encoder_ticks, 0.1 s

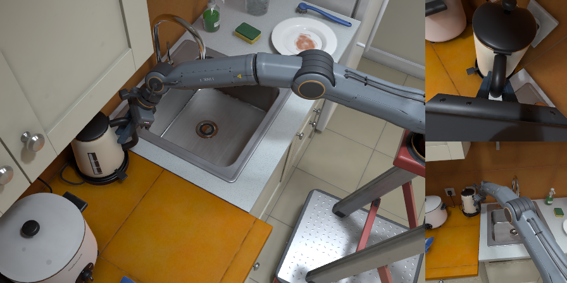R joints -17 65 43 -157 -42 -40, 901 347 1030, 41 40 -82, 70 -71 0, 24. Torso joints 732. Camera 279 930 2189, 25 -50 -83, -89 -46 1
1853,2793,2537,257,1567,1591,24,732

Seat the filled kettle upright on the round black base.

1854,2788,2555,271,1584,1577,48,732
